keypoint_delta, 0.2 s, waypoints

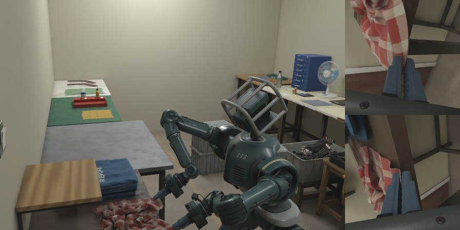R -57 828 1366, -79 55 -27, 52 84 16, 2. L 35 833 1157, -85 46 -26, 45 89 13, 6. Base. Camera 1639, 1 29 96, 100 -2 0

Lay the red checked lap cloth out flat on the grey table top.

R500500500503503501498496500 L501500500504506501499498500 B501500500
